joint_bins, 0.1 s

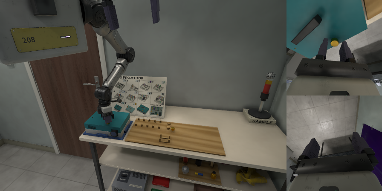R joints 100 14 -81 104 -81 91 -23, 437 51 651, 5 14 -99, 91 40 11, 94. L joints -23 53 -67 119 -4 -63 -35, 11 243 118, 0 0 -100, 92 -39 0, 36. Torso joints 692. Base. Camera 702 -264 640, -56 72 -41, 80 60 -4

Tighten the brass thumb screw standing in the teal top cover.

128 128 128 128 128 128 128 255 128 127 128 125 128 130 128 97 128 128 128 128
